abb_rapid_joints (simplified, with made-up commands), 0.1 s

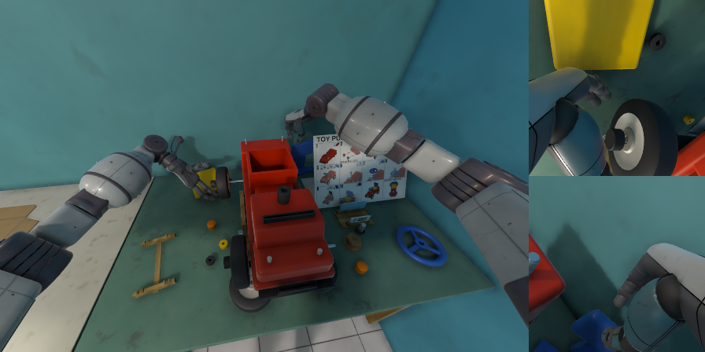R joints 94 44 -60 86 53 -64 13, 918 -261 1000, 15 -14 -98, 92 38 8, 19, tips 22 31 153, 22 85 155, 9 54 93. L joints 83 34 -52 65 111 -99 87, 756 119 925, -51 -86 0, 0 0 100, 119, tips 21 28 144, 30 -144 144, 5 -144 145. Torso joints 448. Base. Head -9 41. Camera 215 -12 1412, 74 -11 -66, -15 -99 0
T_ROB_R: MoveAbsJ [94.0,43.9,-60.1,85.8,53.4,-63.7,12.9], v10, fine, tool0;
T_ROB_R: g_MoveTo 18.7;
T_ROB_R: Set_thumb [21.6,30.6,153.0];
T_ROB_R: Set_index [22.5,85.1,154.7];
T_ROB_R: Set_middle [8.6,54.4,92.9];
T_ROB_L: MoveAbsJ [82.8,33.6,-52.3,65.0,110.8,-99.1,87.1], v10, fine, tool0;
T_ROB_L: g_MoveTo 119.0;
T_ROB_L: Set_thumb [21.1,28.0,143.5];
T_ROB_L: Set_index [29.7,-143.8,144.5];
T_ROB_L: Set_middle [5.5,-144.4,145.1];
Set_torso [448.2];
Set_base [0.0,0.0,0.0];
Set_head [-8.5,41.4];

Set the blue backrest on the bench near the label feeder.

T_ROB_R: MoveAbsJ [93.8,43.6,-59.9,85.2,53.9,-63.4,12.9], v30, fine, tool0;
T_ROB_R: g_MoveTo 19.0;
T_ROB_R: Set_thumb [21.4,29.8,153.2];
T_ROB_R: Set_index [22.5,85.1,155.0];
T_ROB_R: Set_middle [8.1,54.4,92.9];
T_ROB_L: Set_thumb [21.2,28.4,142.9];
T_ROB_L: Set_index [29.5,-144.4,144.8];
T_ROB_L: Set_middle [5.4,-145.1,145.3];
Set_base [-0.2,0.1,0.0];
Set_head [-8.7,41.3];
